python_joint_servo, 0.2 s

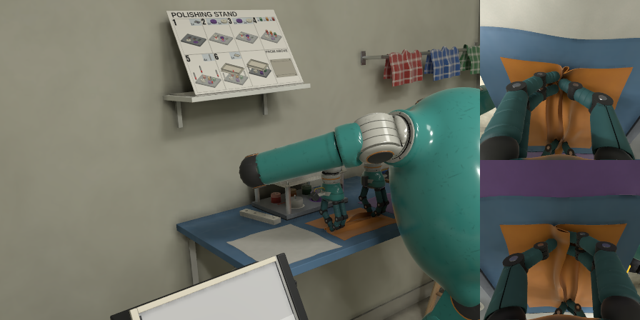R joints 98 47 -87 122 77 -76 -82, 357 -61 15, 0 0 -100, -100 -1 0, 8, tips 0 -13 143, 12 12 144, -12 12 144. L joints 77 56 -67 129 -108 90 88, 349 130 14, -1 0 -100, 100 -1 -1, 0, tips 0 7 141, 12 -9 144, -12 -9 144. Torso joints 427. Base. Camera -725 1092 558, 84 -50 -21, -52 -85 -7
right.servo_j([1.710, 0.816, -1.526, 2.133, 1.349, -1.333, -1.436])
right.gripper.move(0.008)
right.move_thumb(0.000, -0.013, 0.143)
right.move_index(0.012, 0.012, 0.144)
right.move_middle(-0.012, 0.012, 0.144)
left.servo_j([1.335, 0.984, -1.166, 2.260, -1.893, 1.567, 1.529])
left.gripper.move(0.000)
left.move_thumb(0.000, 0.007, 0.141)
left.move_index(0.012, -0.009, 0.144)
left.move_middle(-0.012, -0.009, 0.144)
torso.move(0.427)
base.move(0.000, 0.000, 0.000)

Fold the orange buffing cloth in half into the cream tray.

right.servo_j([1.707, 0.816, -1.529, 2.129, 1.346, -1.330, -1.439])
right.gripper.move(0.023)
right.move_thumb(0.000, -0.021, 0.145)
right.move_index(0.012, 0.020, 0.147)
right.move_middle(-0.012, 0.020, 0.147)
left.servo_j([1.333, 0.981, -1.169, 2.255, -1.897, 1.564, 1.527])
left.gripper.move(0.021)
left.move_thumb(0.000, 0.020, 0.145)
left.move_index(0.012, -0.019, 0.147)
left.move_middle(-0.012, -0.019, 0.147)
